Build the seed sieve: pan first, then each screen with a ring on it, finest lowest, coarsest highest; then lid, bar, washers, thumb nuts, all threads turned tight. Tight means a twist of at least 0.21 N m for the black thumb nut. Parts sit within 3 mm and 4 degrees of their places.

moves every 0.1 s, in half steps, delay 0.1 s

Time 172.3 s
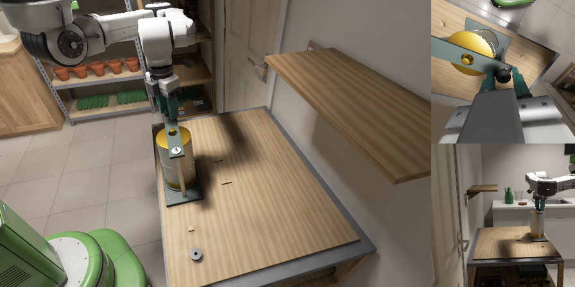C543 R463605399500600500420500560040e450557480

R500500500500388500500
R499500498500388500500
R499500498500388500500e501494502
R500498500500390500500
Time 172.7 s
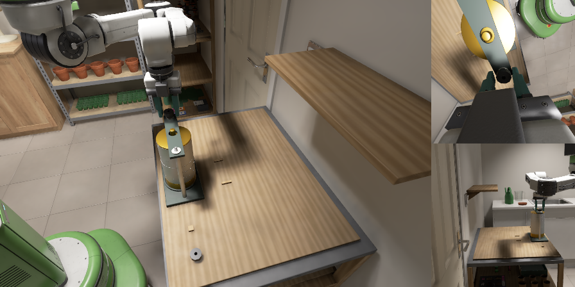C543 R463606399500600500401500483040e450556480

R500498500500388500500
R500500500500388500500
R499500498500388500500e502494499
R500500500500388500500
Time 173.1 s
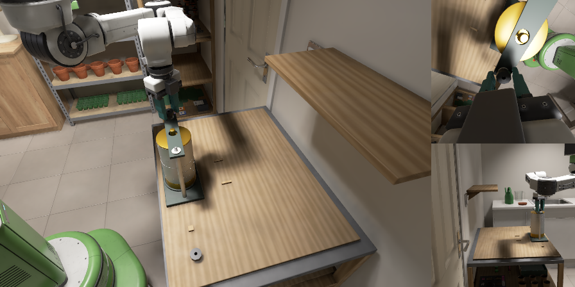C543 R463606399500600500453500412040e450555480

R500500500500388500500
R500500500500390500500e500496500
R499498498500390500500
R500500500500388500500
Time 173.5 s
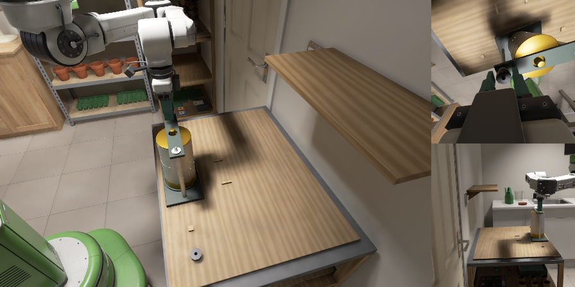C543 R463606399500600501521500402040e450554480

R500500500500388500500e500496500
R500500500500388500500
R498498501499388498500
R498498501499412498500
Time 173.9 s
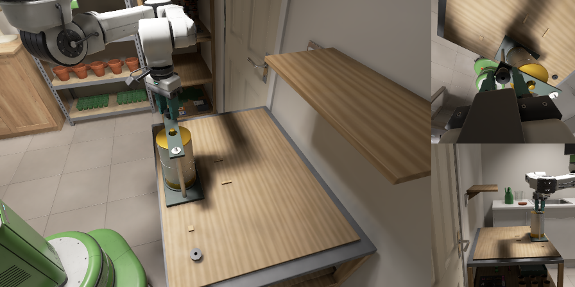C543 R463606399500600500590500457040e450554480

R500500500500456500500e500494500
hold
hold
R499498498500500500460
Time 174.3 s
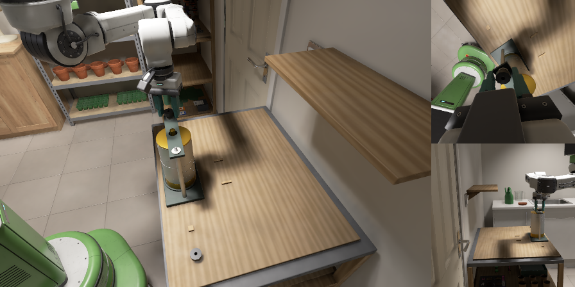C543 R463606399500600501599500485040e450553480

hold
hold
hold
hold
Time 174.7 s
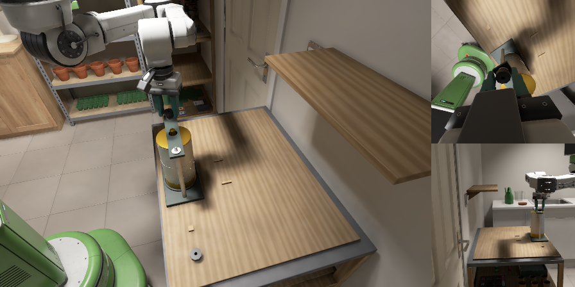C543 R463606399500600501599500485033e450553480

hold
hold
hold
R500500500500544500500
R500500500500590500500
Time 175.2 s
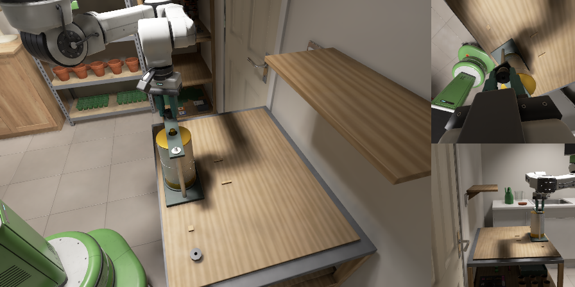C543 R463606399500600501598500483030e450553480

R500500500500610500500
R500500500500612500500e499504502
R500500500500612500500
R500500500500612500500e499500498
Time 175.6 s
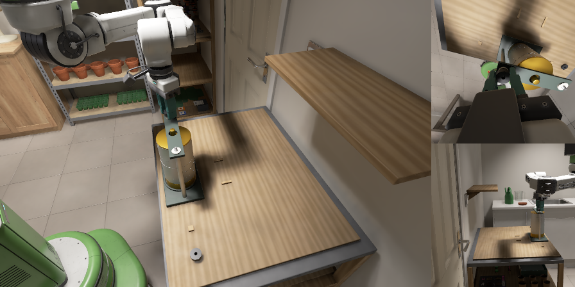C543 R463606399500600501549500413030e450554480

R500500500500612500500
R502500499500612500500
R502500499501612502500
R502500499501612502500
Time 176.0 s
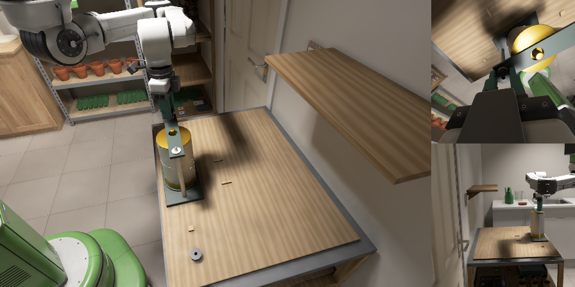C543 R463606399500600500480500402030e450555480

R502500499500612500500e500498500
R500500500500612500500
R500500500500612500500
R500500500500612500500
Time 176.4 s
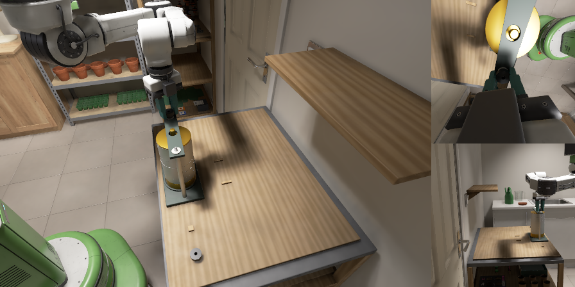C543 R463606399500600500410500455030e450556480

R500500500500612500500e499498498
R500500500500612500500
R500500500500612500500
R500500500500612500500
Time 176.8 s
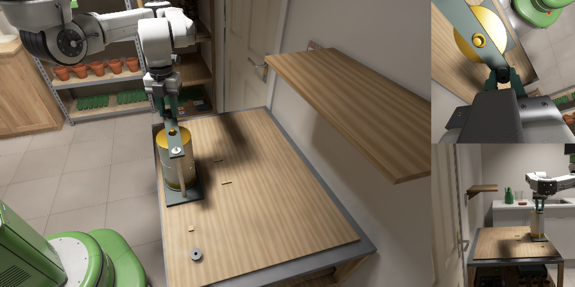C543 R463606399500600500406500534030e450556480

R500500500502612499500
R500500500502612499500
R500500500500612500500
R500500500500612500500e500496500
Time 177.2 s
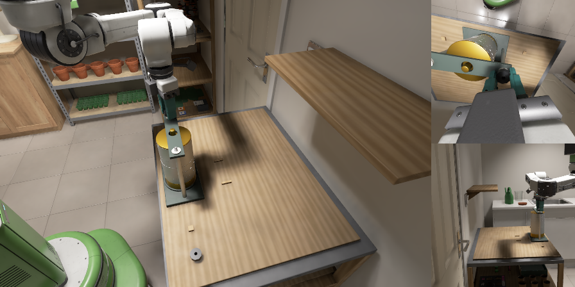C543 R463606399500600500451500587030e450557480

R500500500502612499500
R500500500502612499500
R500500500500612500500
R500500500500612500500
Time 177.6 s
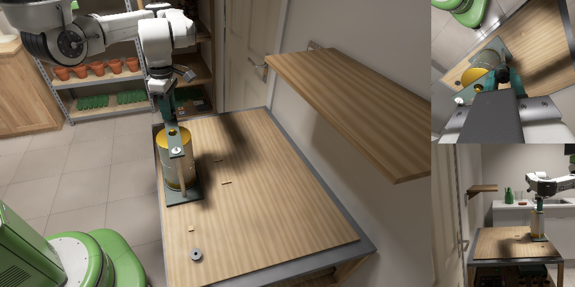C543 R463606399500600500538500592030e450557480

R500500500502612499500e502496501
R500500500500604500510
R500500500500566500500
R500500500502526499500
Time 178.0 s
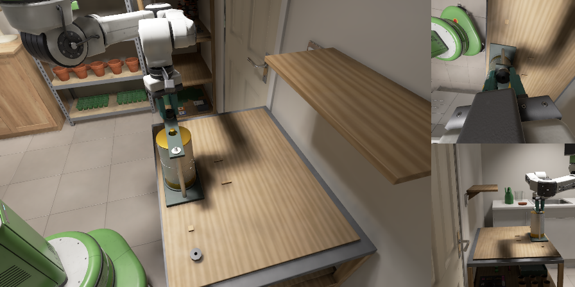C543 R463606399500600500588500548030e450557480

hold
hold
R500498500500500500500
hold
R500500500
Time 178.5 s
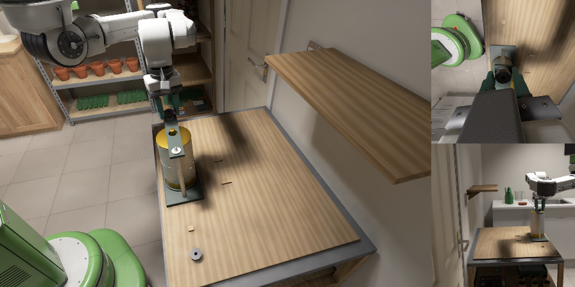C543 R463606399500600500589500545040e450557479

hold
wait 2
R500498500500458500500
R500498500500414500500
R500500500500394500500e499494502
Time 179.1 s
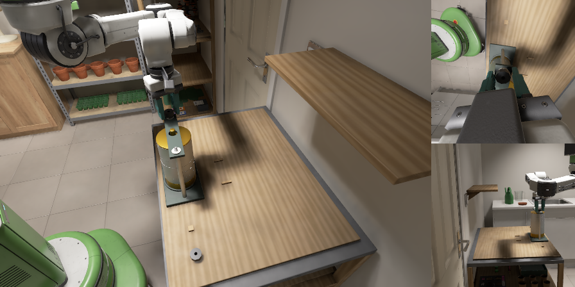C543 R463606399500600500572500569040e450558479

R500500500500394500500
R500500500500394500500
R500500500500392500500
R500500500500392500500
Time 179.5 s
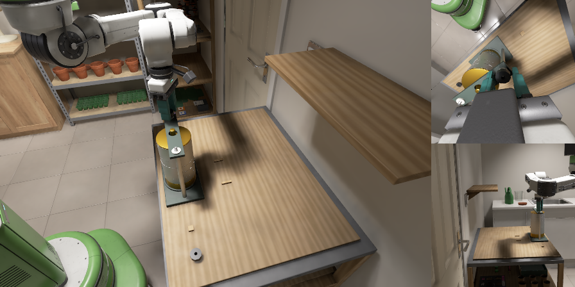C543 R463606399500600500503500600040e450557480

R499498498502394499500e504492499
R499498498502394499500
R498500501500394500500
R498502501500392500500e497498505
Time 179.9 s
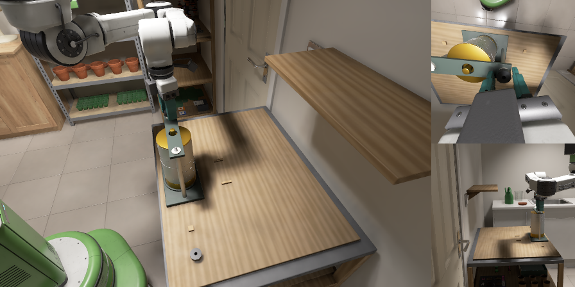C543 R463606399500600500440500580040e450556479

R500498500500392500500
R499498498502394499500
R500498500500394500500
R500500500500394500500
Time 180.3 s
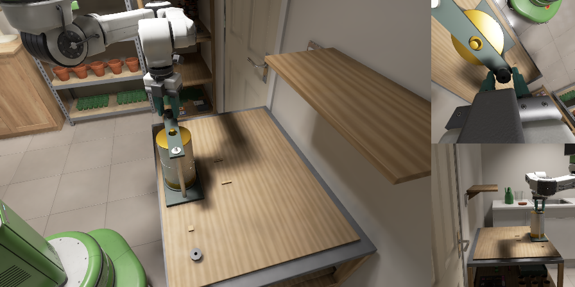C543 R463606399500600500401500515040e450556480

R500500500500392500500e499496502
R500500500500394500500
R500500500500394500500
R500500500500394500500
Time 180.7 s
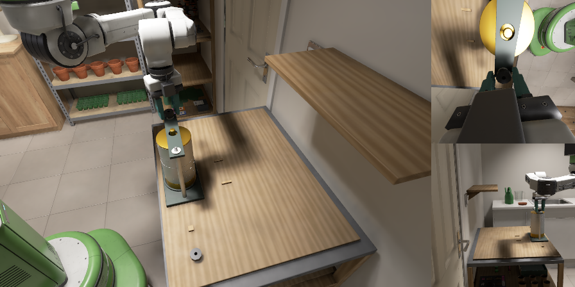C543 R463606399500600500419500442040e450556480

R499500498500392500500
R499498498500392500500e502494499
R500498500500394500500
R500500500500394500500
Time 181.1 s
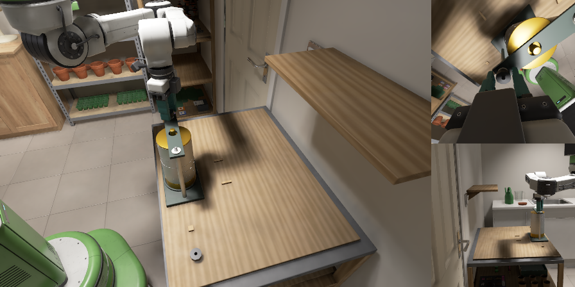C543 R463606399500600500483500401040e450556480

R500500500500394500500
R500500500500394500500e499492498
R500500500500400500500
R500500500500436500500
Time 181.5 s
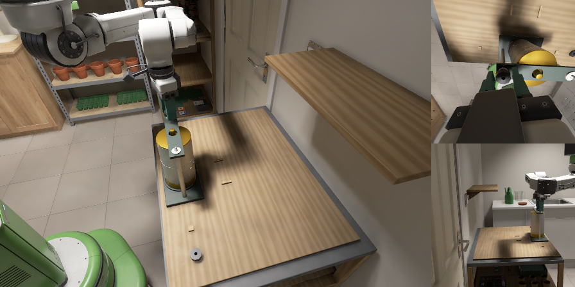C543 R463606399500600500563500422040e450554480

R498500501500474500500
hold
R499498498500500500460
hold
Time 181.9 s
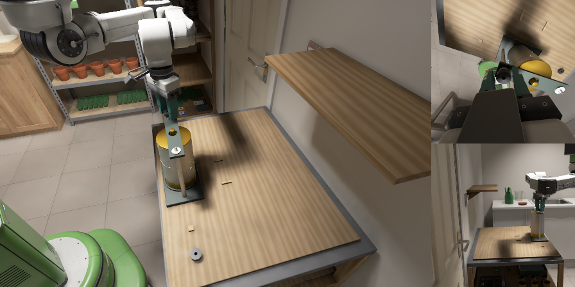C543 R463606399500600500571500430040e450554480

hold
hold
hold
R500500500
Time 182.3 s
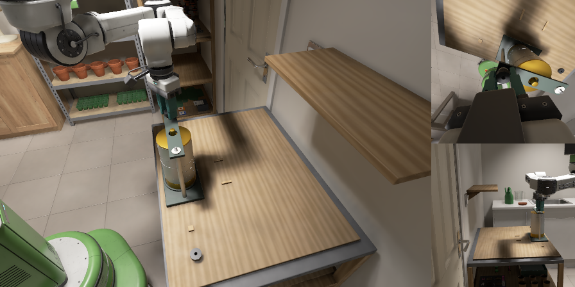C543 R463606399500600500571500430030e450554480

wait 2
R500500500500544500500
R500500500500586500500
R500500500500606500500
R500500500500606500500e501498498
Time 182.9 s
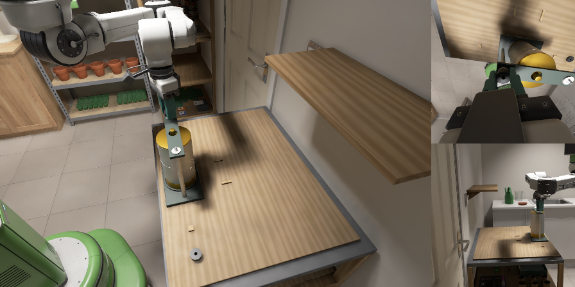C543 R463606399500600500547500412030e450555480

R500500500500606500500
R500500500500606500500
R500500500500606500500
R500500500500608500500e499498502
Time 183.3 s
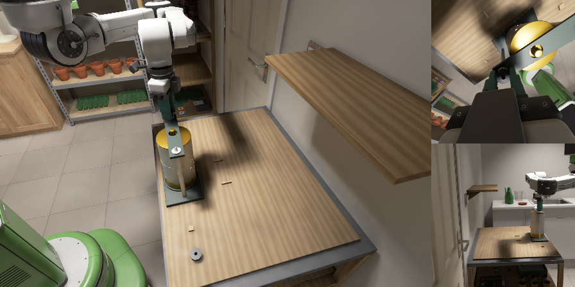C543 R463606399500600500464500407030e450556480

R500500500500608500500
R500500500500606500500
R500500500500606500500
R500500500500606500500
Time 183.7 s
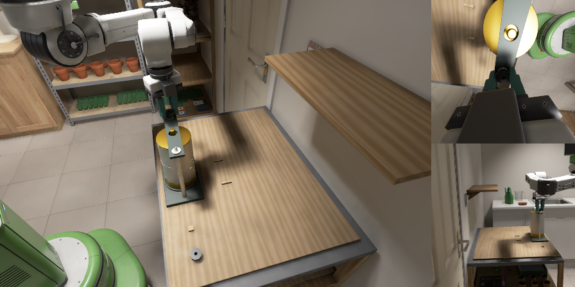C543 R463606399500600500413500450030e450556480

R500500500500608500500e499498502
R500500500500608500500
R500500500500606500500
R500500500500606500500
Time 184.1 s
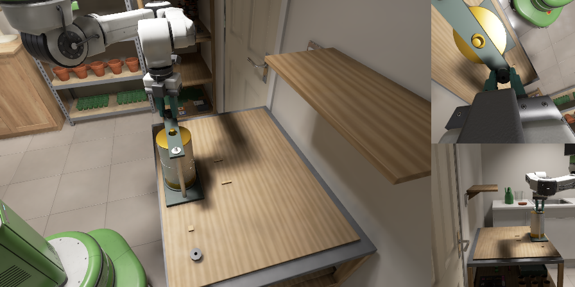C543 R463606399500600500403500525030e450556480

R500500500500606500500e499496498
R500500500500608500500
R500500500500608500500
R500500500500606500500
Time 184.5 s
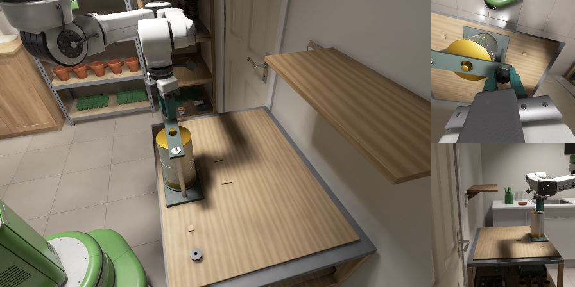C543 R463606399500600500448500585030e450556480

R500500500502606499500
R500500500502606499500
R500500500500608500500e500496500
R500500500502608499500
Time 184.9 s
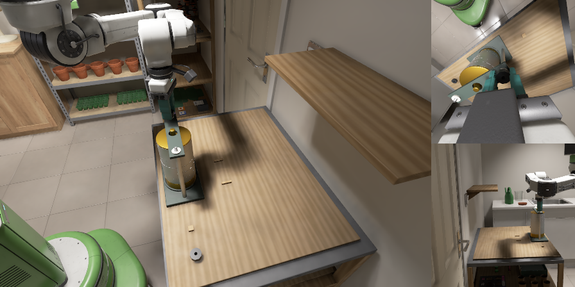C543 R463606399500600500522500598030e450557480

R500500500502606499500
R500500500500598500510
R500500500500564500500
R500500500502526499500
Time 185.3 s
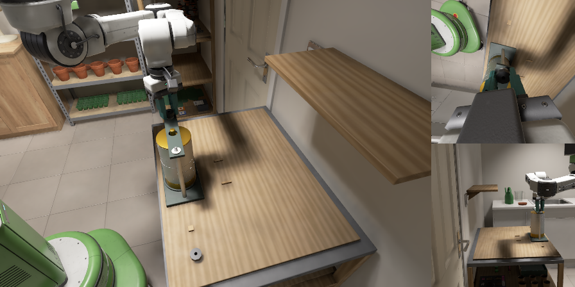C543 R463606399500600500586500551030e450558480

hold
hold
hold
hold
hold
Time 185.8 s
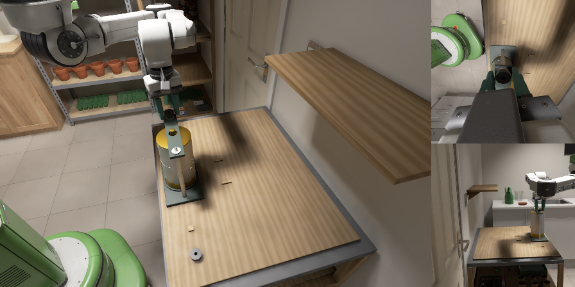C543 R463606399500600501589500546040e450557479

R500500500500456500500e499494502
R500500500500414500500
R500498500500396500500
R500498500500394500500
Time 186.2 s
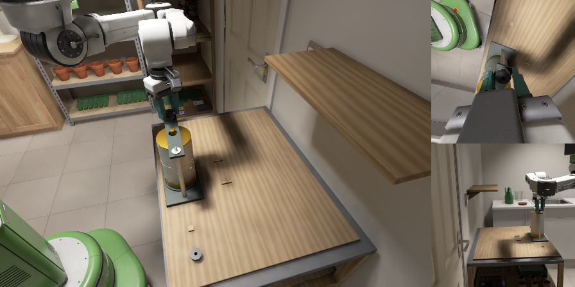C543 R463606399500600500557500582040e450557479

R500500500499392498500e499496498
R500500500499392498500
R500500500500394500500
R500498500500394500500e501496498
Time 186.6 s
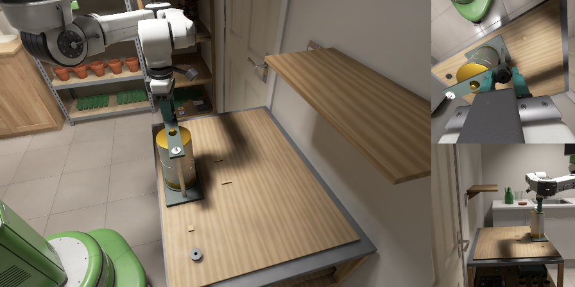C543 R463606399500600500483500598040e450557480

R499500498500394500500
R499500498500394500500
R500500500500394500500e501498498
R500498500500392500500
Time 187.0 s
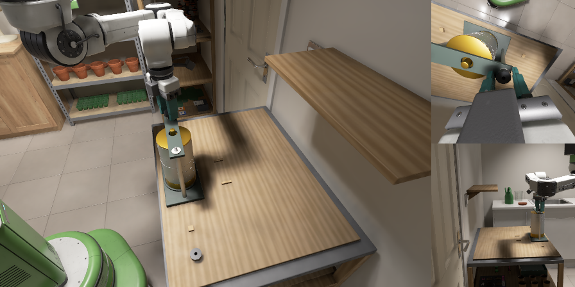C543 R463606399500600500425500566040e450557479

R498498501500392500500
R500500500500394500500e500496500
R500500500500394500500
R500500500500394500500
